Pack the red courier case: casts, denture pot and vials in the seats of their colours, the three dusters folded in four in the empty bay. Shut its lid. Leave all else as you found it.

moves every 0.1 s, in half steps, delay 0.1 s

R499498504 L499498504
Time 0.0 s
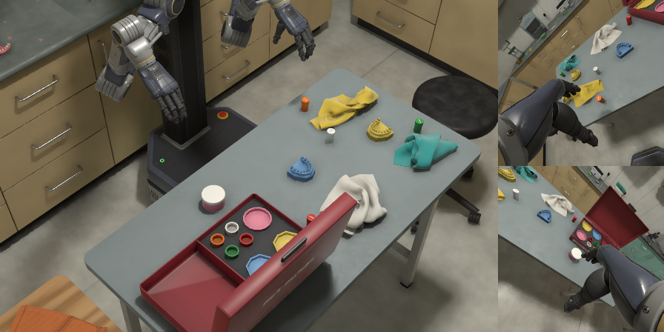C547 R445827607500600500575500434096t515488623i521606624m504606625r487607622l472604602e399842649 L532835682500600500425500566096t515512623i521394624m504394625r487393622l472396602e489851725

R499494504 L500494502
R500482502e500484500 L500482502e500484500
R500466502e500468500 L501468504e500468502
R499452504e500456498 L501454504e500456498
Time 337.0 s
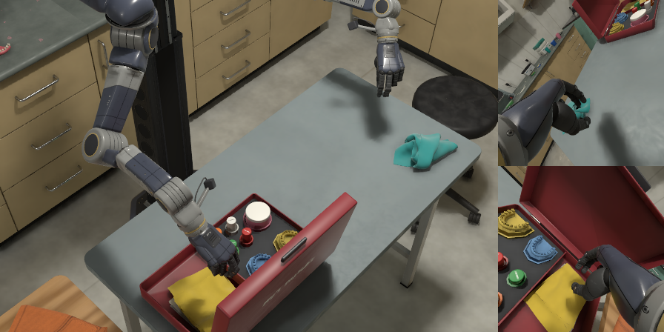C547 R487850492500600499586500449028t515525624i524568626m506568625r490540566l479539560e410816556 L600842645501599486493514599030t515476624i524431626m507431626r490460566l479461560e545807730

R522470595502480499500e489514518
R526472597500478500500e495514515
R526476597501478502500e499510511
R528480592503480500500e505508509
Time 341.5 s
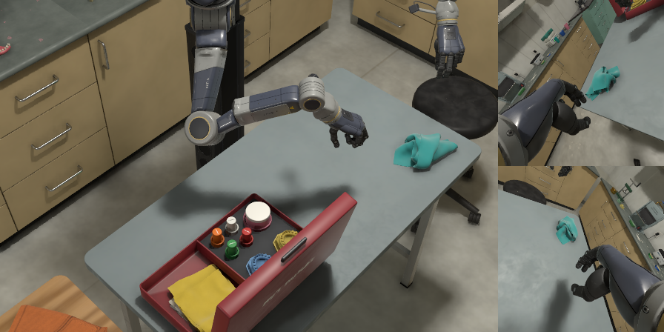C547 R570841587500600500599500517034t514523624i524571626m506571625r490540566l479539560e473821579 L648842667501599486493514599030t515476624i524431626m507431626r490460566l479461560e593807752

R559528531500486500500i500501499m500501500
R567532534499484498500
R573536537499486498500i500501500
R576538537500486497500
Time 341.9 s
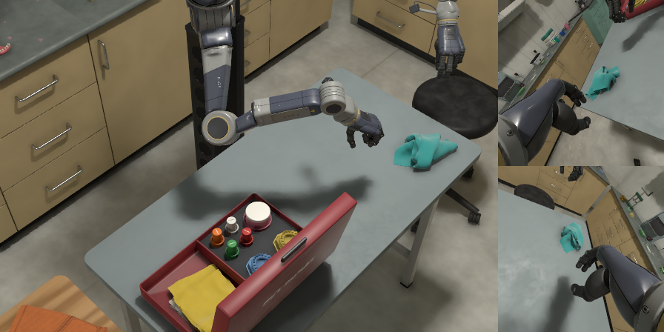C547 R583848594500600500596500528034t514523624i524571625m506572625r490540566l479539560e485819578 L648842667501599486493514599030t515476624i524431626m507431626r490460566l479461560e593807752

R574540539502486499500e572482506
R570540537500486500500
R563540532499486498500
R554542527500488497500
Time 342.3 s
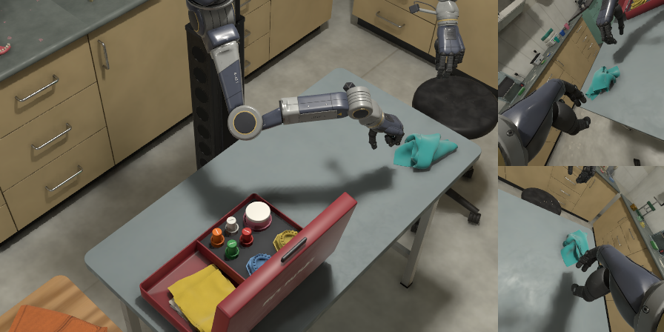C547 R600857602499600500592501539035t514522624i524572626m506572625r490540566l479539560e501815580 L648842667501599486493514599030t515476624i524431626m507431626r490460566l479461560e593807752

R544546525500490497500
R540548524500492497500
R537550521500492497500
R531546518500492497500
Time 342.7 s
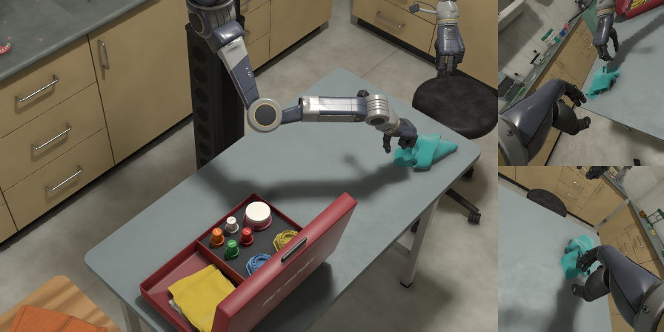C547 R611867608499600500589501546035t514522624i524572626m506572625r490540566l479539560e512814586 L648842667501599486493514599030t515476624i524431626m507431626r490460566l479461560e593807752

R523542514499492498500
R512534508
R504526505
R500520503
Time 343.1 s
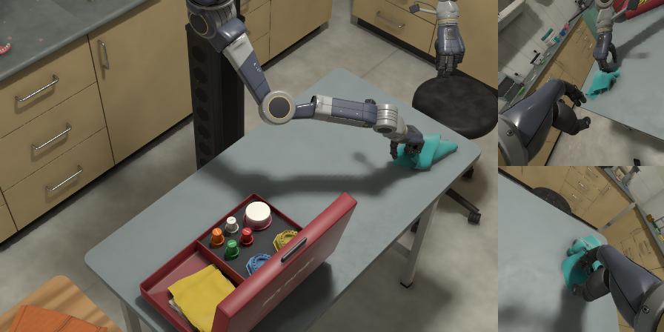C547 R617877611499600500586501551035t514522624i524572626m506572625r490540566l479539560e520813592 L648842667501599486493514599030t515476624i524431626m507431626r490460566l479461560e593807752

R498518501
R498514501
R500510503
R498506501
